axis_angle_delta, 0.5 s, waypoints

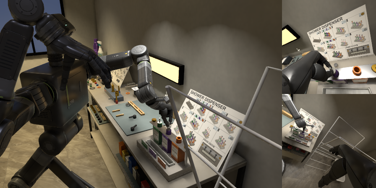R 323 -344 548, 0 0 -100, 89 45 0, 96, tips 15 -12 123, 21 106 124, 4 106 125, -13 107 122, -28 104 102. L 517 96 198, 18 -4 -98, -50 -87 -6, 0, tips 15 -37 124, 16 -54 126, 7 -46 63, -10 -43 56, -22 -42 51. Base. Camera 596 -845 736, -21 90 -37, 98 22 -2

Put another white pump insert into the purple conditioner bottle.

right position: 0.0 0.0 0.0; rotation: -0.45 -0.89 -0.02 0.1; thumb: 0.0 0.0 0.0
left position: 0.0 0.0 -1.7; thumb: 0.1 -1.1 -0.3; index: 0.1 1.0 -0.4; middle: 0.0 0.0 0.0; ring: 0.0 0.0 0.0; little: 0.0 0.0 0.0
base: 0.0 0.0 0.0
